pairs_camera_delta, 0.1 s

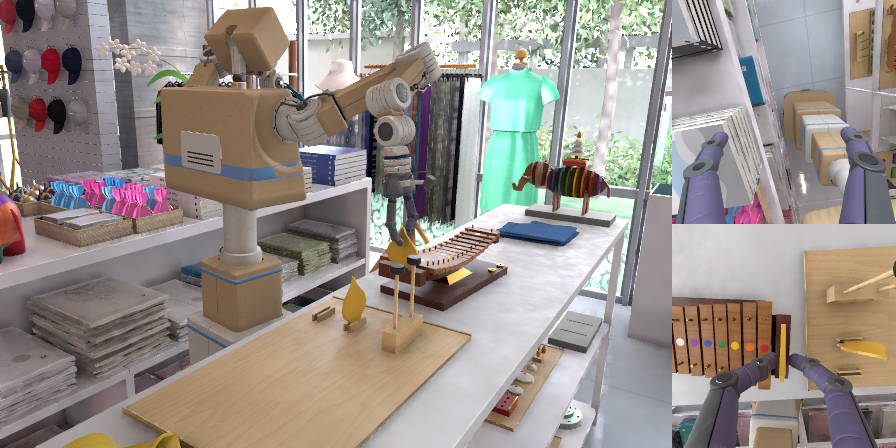R 148 32 1210, 9 98 16, -65 18 -74, 9, tips 0 -13 146, 0 12 147. L -228 -265 1975, -1 97 25, 72 18 -66, 126, tips 0 75 146, 0 -74 147. Base. Camera 498, 1 -97 -25

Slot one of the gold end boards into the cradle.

R: position x=+1 y=-38 z=-10 rotation rx=+0.0 ry=+0.1 rz=+0.1 grip=+14 thumb thumb_x=+0 thumb_y=-6 thumb_z=+0 index index_x=+0 index_y=+8 index_z=+0 | L: position x=-1 y=+0 z=+0 | base forward=+0 left=+0 turn_left=+0.0
